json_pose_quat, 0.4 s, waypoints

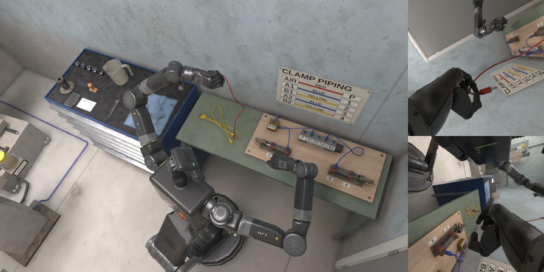R 423 -261 217, 51 35 -79, -57 82 0, 11, tips 17 29 107, 18 66 108, 6 44 75, -10 40 66, -21 39 60. L 487 100 542, 91 -33 -25, 34 94 0, 0, tips 18 -38 108, 20 -51 108, 7 -46 62, -10 -43 55, -22 -42 50. Base. Camera -91 -534 1594, 25 42 -87, 66 -73 -16
{"right": {"position": [0.423, -0.261, 0.217], "rotation": [0.313, -0.284, 0.901, 0.096], "gripper": 0.011, "thumb": [0.017, 0.029, 0.107], "index": [0.018, 0.066, 0.108], "middle": [0.006, 0.044, 0.075], "ring": [-0.010, 0.040, 0.066], "little": [-0.021, 0.039, 0.060]}, "left": {"position": [0.487, 0.100, 0.542], "rotation": [0.605, 0.137, 0.777, -0.104], "gripper": 0.000, "thumb": [0.018, -0.038, 0.108], "index": [0.020, -0.051, 0.108], "middle": [0.007, -0.046, 0.062], "ring": [-0.010, -0.043, 0.055], "little": [-0.022, -0.042, 0.050]}, "base": [0.000, 0.000, 0.000]}

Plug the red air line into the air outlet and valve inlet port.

{"right": {"little": [-0.021, 0.039, 0.059]}, "left": {"position": [0.488, 0.100, 0.607], "rotation": [0.649, 0.130, 0.741, -0.113], "thumb": [0.019, -0.050, 0.100], "index": [0.021, -0.040, 0.101], "middle": [0.007, -0.045, 0.062], "little": [-0.022, -0.042, 0.051]}, "base": [0.000, 0.000, -0.001]}
